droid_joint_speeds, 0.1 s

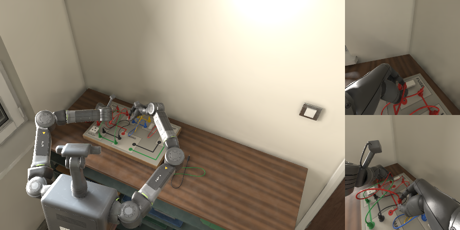R joints 109 23 -84 62 120 -59 16, 631 9 996, -33 51 -79, 85 53 -1, 1, tips 13 35 125, 16 58 126, 6 44 65, -10 42 58, -22 41 52. L joints 123 24 -113 86 59 -86 153, 689 177 952, 61 -13 -78, -23 -97 -2, 1, tips 14 -34 124, 16 -55 126, 6 -45 62, -10 -43 56, -22 -42 51. Torso joints 167. Base. Camera -487 -562 2364, 65 19 -74, 29 -96 2

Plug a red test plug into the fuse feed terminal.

[0.00, 0.00, 0.00, 0.00, 0.00, 0.00, 0.00, 1.00, 0.000, 0.000, 0.000, 0.000, 0.000, 0.000, 0.000, 0.000, 0.000, 0.000, 0.000, 0.000, 0.000, 0.000, 0.000, -0.10, 0.02, 0.00, 0.03, -0.07, 0.05, 0.10, 1.00, 0.000, 0.000, 0.000, 0.000, 0.000, 0.000, 0.000, 0.000, 0.000, 0.000, 0.000, 0.000, 0.000, 0.000, 0.000, 0.000, 0.000, 0.000, 0.00]
